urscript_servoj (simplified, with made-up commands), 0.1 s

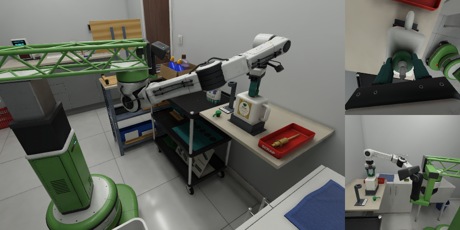R joints 43 112 -90 58 -71 102 69, 905 -84 202, 0 0 -100, -79 -62 0, 46. Torso joints 307. Base. Camera 327 -780 553, 19 84 -51, 97 -24 -3
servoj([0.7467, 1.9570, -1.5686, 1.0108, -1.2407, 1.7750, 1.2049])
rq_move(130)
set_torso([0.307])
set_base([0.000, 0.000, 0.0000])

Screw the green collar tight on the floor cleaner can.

servoj([0.7470, 1.9751, -1.6054, 1.0112, -1.2066, 1.7551, 1.6859])
rq_move(156)
